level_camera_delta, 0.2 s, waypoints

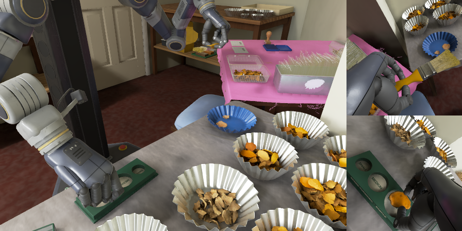R -151 384 331, 0 100 0, 92 0 -40, 15, tips 17 22 106, 18 61 108, 7 44 67, -10 41 60, -22 40 55. L 137 241 863, -16 97 -21, -80 0 60, 4, tips 18 -33 107, 18 -58 108, 6 -45 62, -10 -43 56, -22 -42 51. Base. Camera 405, -1 51 86, 100 2 0

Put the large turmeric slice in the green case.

R500508500501500499498t500501500i501497498m500501500r500500501l500500500 L501500499499500501496t500493497i501507496m500501501r500500500l501501501 B500500500
